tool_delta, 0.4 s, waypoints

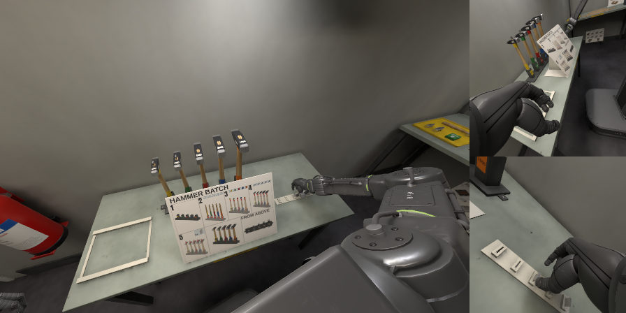R 321 710 464, -1 100 0, -29 0 96, 15, tips 13 20 105, 12 59 106, 5 36 62, -8 33 55, -18 33 50. L -523 525 -10, 31 92 -23, -50 -4 -86, 23, tips 13 -21 105, 20 -58 105, 5 -57 105, -8 -34 55, -18 -33 49. Base. Head -25 44. Camera 761, 0 70 72, 100 0 0

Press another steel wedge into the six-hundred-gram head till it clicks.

R497496509501499500501t500500500i500500500m500500499r500500500l501500499 L499501500500500500501t500500500i500500500m500501500r500500500l500500499 B500501500
